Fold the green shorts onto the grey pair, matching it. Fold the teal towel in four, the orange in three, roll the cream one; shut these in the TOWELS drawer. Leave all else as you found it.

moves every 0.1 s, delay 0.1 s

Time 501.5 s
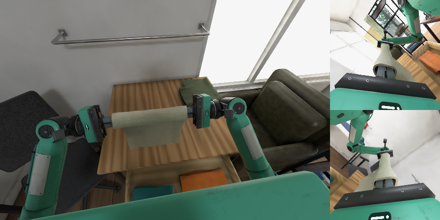C549 R504584317401500486493413549004e600644267 L468584311599500515507586450003e392645237 E491549

hold
hold
hold
hold
hold
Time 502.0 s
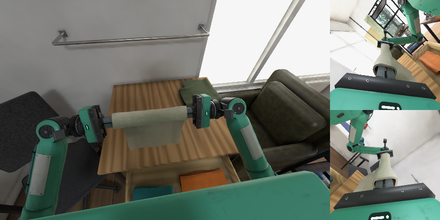C549 R504584317401500486493413550004e600644267 L469584311599500515508586450003e393645237 E491549

hold
hold
hold
hold
R501504497503500501500 L500505497504500501500
R501510495506499501500 L500510495506500501500
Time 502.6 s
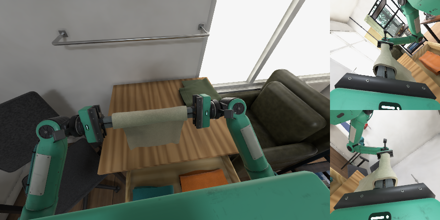C549 R504584317401500486493413550004e600644267 L469584311599500515508586450003e392645237 E491549

R501515493507499501500 L500515493508500501500
R501518492508500501500 L501518493508500502500
R501521493509500502500 L501520493508500502500
R501521495509500502500 L500521495509500501500
R500522502508500501500 L499522503509500501500
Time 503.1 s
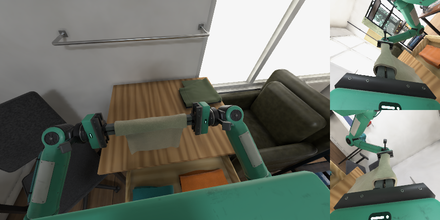C549 R505594314401499485495407536004e599648256 L469594309599500514505593464003e397648226 E491549

R499523511508500501500 L498523511508500502500
R498525517508499501500 L497524517508500502500
R497525519508500501500 L497525520508499501500
R497526520508500501500 L497526520507499501500
R497527519507500501500 L497527519506500502500
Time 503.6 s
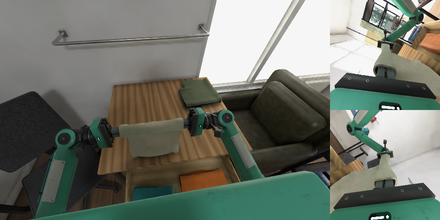C549 R504607321401499485497403522004e594649255 L468607316599500515504597478003e401650227 E491549

R496528520506500500500 L497528520506500502500
R496529521505500500500 L497529521506500501500
R497528521505500501500 L497528521505500501500
R497527521505501500500 L497528522505499501500
R496526522504501498500 L497527522504499503500
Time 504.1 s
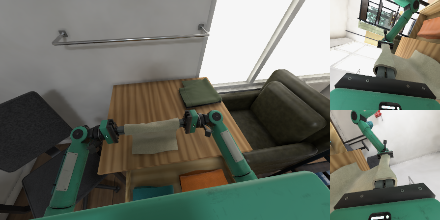C549 R502623333401499485499401512004e588651259 L466623328599500514502599488003e405651232 E491549

R496525523503500496500 L497525523502500505500
R496524523503500494500 L496524524500500507500
R496523523503500494500 L496524524500500507500
R496523523502500494500 L496523523500500506500
R495522523502500494500 L497522523500500506500
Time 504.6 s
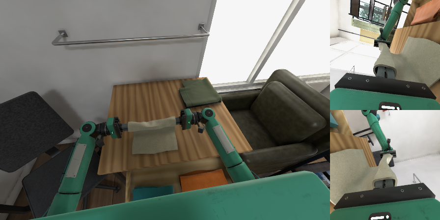C549 R500636346401508485491401507004e585649269 L464637341599508514493599491003e405649243 E491549

R496522524503500494500 L497521524501500507500
R496521523503500493500 L497520524501499507500
R496519523502501492500 L497519523500499508500
R496517522502501491500 L497518522499500510500
R496517522502500489500 L497517522499500511500
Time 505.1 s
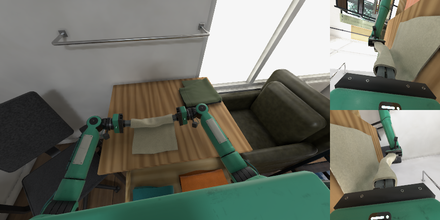C549 R498647357403519485480402504004e583646278 L462647352597519514482598491003e405647252 E491549

R497516522502500489500 L497516522498500511500
R497515521502500489500 L497515521498499511500
R497514519502500490500 L497514519499499510500
R497511517501500491500 L498512517499500509500
R497509515501501493500 L498509516499500507500
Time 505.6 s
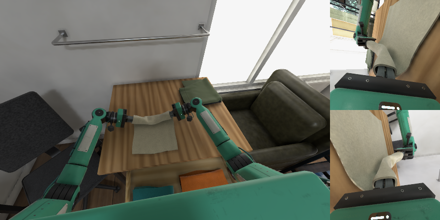C549 R496657370409538486461408501004e580640292 L461657365591539514463592488003e404640266 E491549

R497508514502501494500 L498507515500500507500
R497508513502500494500 L498507513500500506500
R498506511501500494500 L498506511499500506500
R499504509501500495500 L498505508499500505500
L499501504
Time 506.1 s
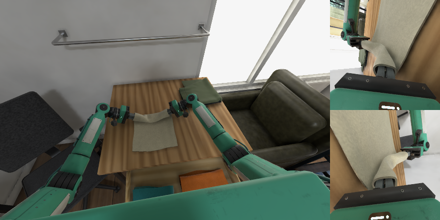C549 R495661377413548487451413499004e577636298 L460661373586549512453587486003e404636273 E491549

hold
hold
hold
R500500500500500499509
hold
